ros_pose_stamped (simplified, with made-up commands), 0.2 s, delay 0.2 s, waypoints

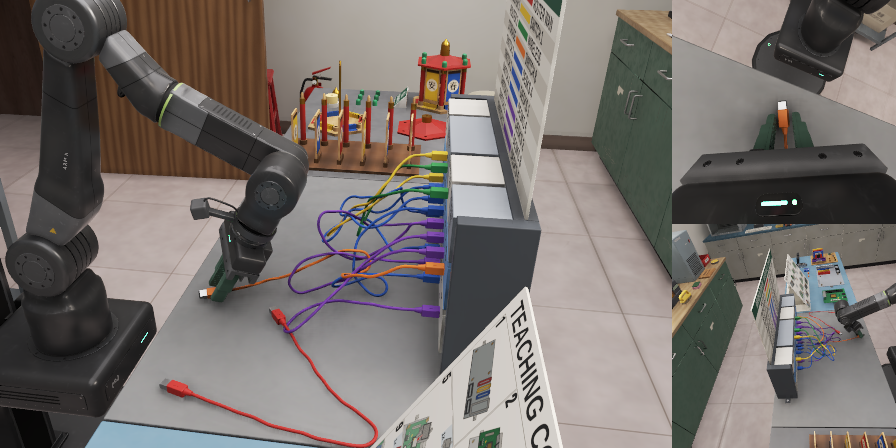R 390 -67 20, -49 3 -87, -38 89 24, 23. Base. Camera 699 -855 591, -13 87 -48, 99 14 0
pose: {position: {x: 0.3904, y: -0.0669, z: 0.0196}, orientation: {x: 0.218, y: -0.943, z: -0.072, w: 0.241}}
gripper: {position: 0.0227}
base: {forward: 0.0000, left: 0.0000, turn_left: 0.000}

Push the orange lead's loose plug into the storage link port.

pose: {position: {x: 0.3901, y: -0.0673, z: 0.0195}, orientation: {x: 0.218, y: -0.943, z: -0.073, w: 0.240}}
gripper: {position: 0.0000}
base: {forward: -0.0003, left: 0.0000, turn_left: 0.000}
